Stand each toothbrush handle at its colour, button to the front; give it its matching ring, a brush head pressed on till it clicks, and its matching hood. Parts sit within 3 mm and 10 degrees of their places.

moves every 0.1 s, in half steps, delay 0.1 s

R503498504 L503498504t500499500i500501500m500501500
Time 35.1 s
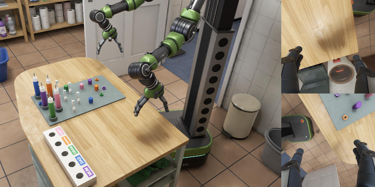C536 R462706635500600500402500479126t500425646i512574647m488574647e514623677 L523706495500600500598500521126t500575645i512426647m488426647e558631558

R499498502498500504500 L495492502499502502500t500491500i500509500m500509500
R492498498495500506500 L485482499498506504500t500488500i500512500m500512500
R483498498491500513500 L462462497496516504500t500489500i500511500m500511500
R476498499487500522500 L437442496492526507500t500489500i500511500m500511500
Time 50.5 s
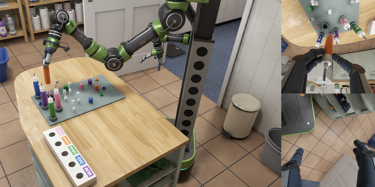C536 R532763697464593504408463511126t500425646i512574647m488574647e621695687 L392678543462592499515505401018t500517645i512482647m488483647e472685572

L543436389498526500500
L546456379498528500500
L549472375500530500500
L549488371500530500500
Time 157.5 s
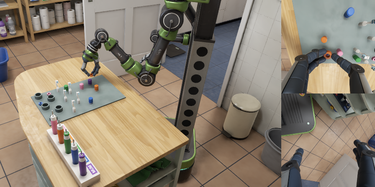C536 R532763697464593504408463511126t500425646i512574647m488574647e621695687 L439716581500600501417501445012t500516645i512487646m488488646e517716586

L483450369498478500500
L483454369498476500500
L483456367500476500500
L483460367500476500500
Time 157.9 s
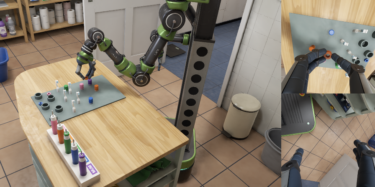C536 R532763697464593504408463511126t500425646i512574647m488574647e621695687 L435708559500600500425501434012t500516645i512487646m488488646e508712578

L482460364498478502500
L482462364498478502500
L482464364498478502500
L484468365498476500500
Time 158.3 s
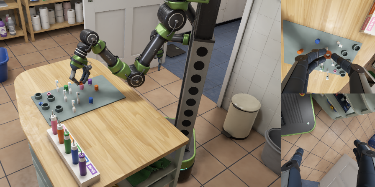C536 R532763697464593504408463511126t500425646i512574647m488574647e621695687 L432701534500600501435501424012t500516645i512487646m488488646e499707568

L484470365498476500500
L484472365498476500500
L482474364500476502500
L482476364500476502500
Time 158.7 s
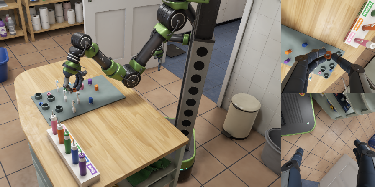C536 R532763697464593504408463511126t500425646i512574647m488574647e621695687 L429697513501600501445501416012t500516645i512487646m488488646e493699556

L482478362498476502500
L484482363498476502500
L484486365498476502500
L485494373498478502500
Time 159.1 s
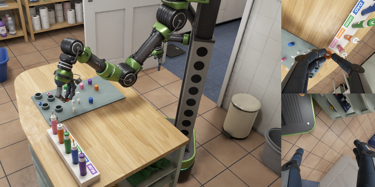C536 R532763697464593504408463511126t500425646i512574647m488574647e621695687 L425694487500600501459501409012t500516645i512487646m488488646e488689543

L486502389498480502500
L489514418498486502500
L493520447498490502500
L497520473
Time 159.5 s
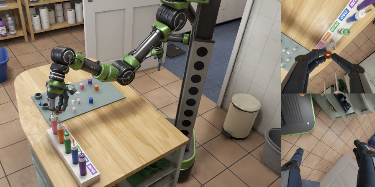C536 R532763697464593504408463511126t500425646i512574647m488574647e621695687 L423695472500600501467501405012t500516645i512487646m488488646e486681536

L499512490
L500506500
L502502502
hold
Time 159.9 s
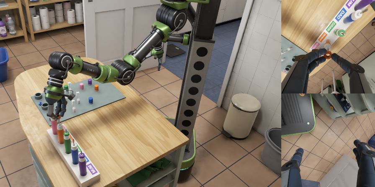C536 R532763697464593504408463511126t500425646i512574647m488574647e621695687 L422697469500600500469500405012t500516645i512487646m488488646e486681536

hold
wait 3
L503496504
hold
hold
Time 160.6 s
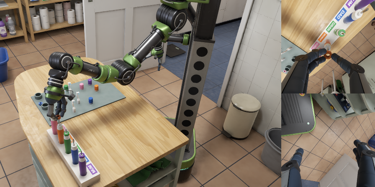C536 R532763697464593504408463511126t500425646i512574647m488574647e621695687 L423698469500600500469500405012t500516645i512487646m488488646e487682536

hold
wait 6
L502498502502500498500
L504500501504500497500
L504502501504500497500
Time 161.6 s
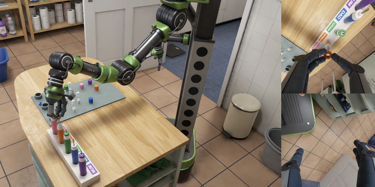C536 R532763697464593504408463511126t500425646i512574647m488574647e621695687 L423698469501600501469502405012t500516645i512487646m488488646e486681535

L504506501
L502510502
L502512502
L502512502t500495499i500505498
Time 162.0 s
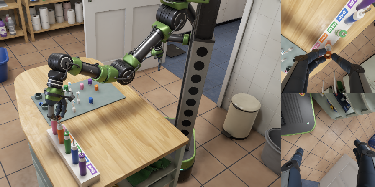C536 R532763697464593504408463511126t500425646i512574647m488574647e621695687 L423699469501600502469503405012t500516645i512487646m488488646e486681535

L502510502
L502510500
L502510500
L504510501
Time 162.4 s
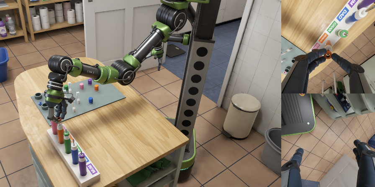C536 R532763697464593504408463511126t500425646i512574647m488574647e621695687 L423702469501600502469503405012t500517645i512488646m488488646e487682536

L504510503
L504510503
L502512502
L502512502
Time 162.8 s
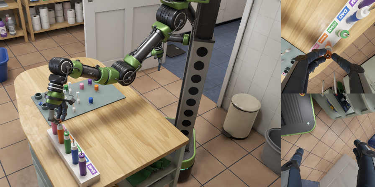C536 R532763697464593504408463511126t500425646i512574647m488574647e621695687 L423704469501600502469503405012t500517645i512488646m488488646e487683536

L502512502
L502510502
L502510502
L502510502
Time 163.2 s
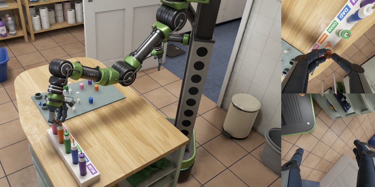C536 R532763697464593504408463511126t500425646i512574647m488574647e621695687 L423706469501600502469503405012t500517645i512488646m488488646e488684536

L502510502
L502508502
hold
hold
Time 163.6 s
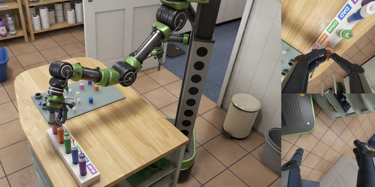C536 R532763697464593504408463511126t500425646i512574647m488574647e621695687 L423708469501600502469503405012t500517645i512488646m488488646e488684537

hold
Lt500496499i500504499
Lt500498500i500501500m500501500
Lt500501500i500499500m500499500
Lt500502500i500498500m500498500
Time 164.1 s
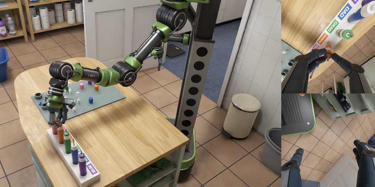C536 R532763697464593504408463511126t500425646i512574647m488574647e621695687 L423708469501600502469503405014t500517646i512487647m488487647e488684537

Lt500503500i500497500m500497500
Lt500504500i500496500m500496500
Lt500503500i500495500m500495500
Lt500501500m500496500
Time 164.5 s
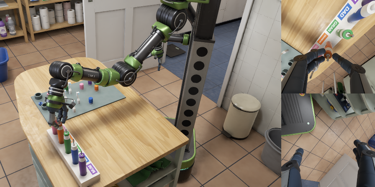C536 R532763697464593504408463511126t500425646i512574647m488574647e621695687 L423708469501600502469503405020t500521646i512483647m488484646e488684537

Lt500501500i500496500m500496500
L504496501t500502500i500496500m500496500
hold
Lt500502500m500498500
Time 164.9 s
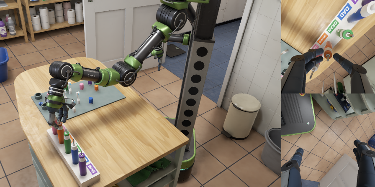C536 R532763697464593504408463511126t500425646i512574647m488574647e621695687 L423708469501600502469503405028t500523646i512478647m488478647e488684537

L502496502i500499500
L502484502m500499500
L499468506
L487446520
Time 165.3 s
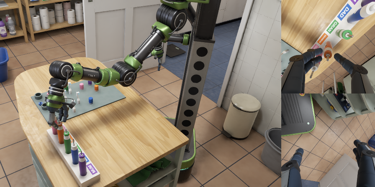C536 R532763697464593504408463511126t500425646i512574647m488574647e621695687 L423706469501600502469503405030t500524646i512477647m488477647e488684537

L470432542500498500500
L448438572
L433456596500496500500
L427480613
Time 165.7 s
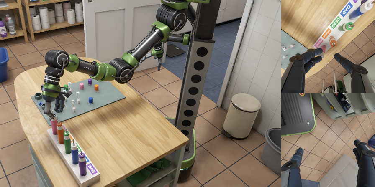C536 R532763697464593504408463511126t500425646i512574647m488574647e621695687 L415697479501600502470502405030t500524646i512477647m488477647e482680540

L426500619498496500500
L429514622498496500500
L433524622
L439530625500496502500
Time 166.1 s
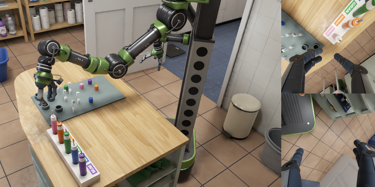C536 R532763697464593504408463511126t500425646i512574647m488574647e621695687 L403698499501600501472502404030t500524646i512477647m488477647e476680550

L443534626500496502500
L447538626500496502500
L451542627500496500500
L455546625500496500500
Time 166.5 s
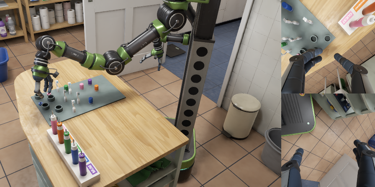C536 R532763697464593504408463511126t500425646i512574647m488574647e621695687 L393705520501600501474501403030t500524646i512477647m488477647e473682561

L459550628500496500500
L463554626
L467556627500496502500
L472560623
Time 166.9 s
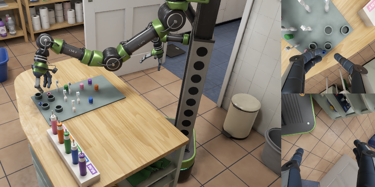C536 R532763697464593504408463511126t500425646i512574647m488574647e621695687 L385715544501600501477501403030t500524646i512477647m488477647e471684572

L476564622500496502500
L481564611
L485562597500498500500
L491554569500498500500
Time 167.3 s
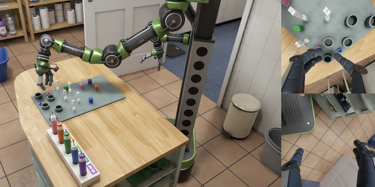C536 R532763697464593504408463511126t500425646i512574647m488574647e621695687 L382725560500600500478500402030t500524646i512477647m488477647e471684581

L494544546
L499530522
L501520510
hold
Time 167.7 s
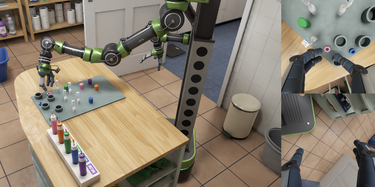C536 R532763697464593504408463511126t500425646i512574647m488574647e621695687 L381732566501600500479500402030t500524646i512477647m488477647e471684584

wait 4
L502498498
hold
hold
L502498498
hold
hold
hold
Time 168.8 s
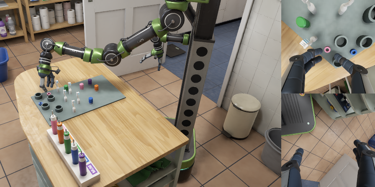C536 R532763697464593504408463511126t500425646i512574647m488574647e621695687 L381732566500600500479501402030t500524646i512477647m488477647e471684584

L502508500t500498500i500502500m500502500
L500522500t500496499
L500538500t500498500
L502548500
L502544500
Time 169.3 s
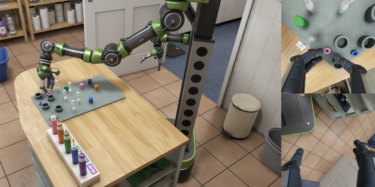C536 R532763697464593504408463511126t500425646i512574647m488574647e621695687 L381736566501600500479501402026t500522645i512479647m488479647e471685584

L502534500
L502520500
L502512500
hold
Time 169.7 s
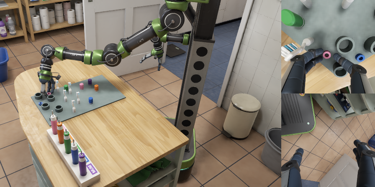C536 R532763697464593504408463511126t500425646i512574647m488574647e621695687 L381742566500600500479500402026t500522646i512479647m488479647e471685584

hold
Lt500501500
Lt500496500i500504500m500504500
Lt500495500i500505500m500505500
Li500505500
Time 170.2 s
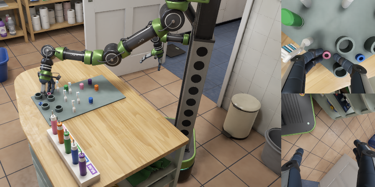C536 R532763697464593504408463511126t500425646i512574647m488574647e621695687 L381742566500600500479500402023t500521645i512481647m488480647e471685584

Lt500495500i500505500m500505500
Lt500495500i500505500m500505500
Lt500495500i500505500m500505500
Lt500499500i500505500m500505500
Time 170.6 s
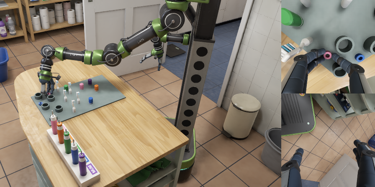C536 R532763697464593504408463511126t500425646i512574647m488574647e621695687 L381742565500600500479500402014t500517646i512487647m488486647e471685584

Lt500497499i500502499m500502499
Lt500493497i500503498m500503498
hold
Lt500492498i500504499m500504499
Lt500493498i500504499m500504499
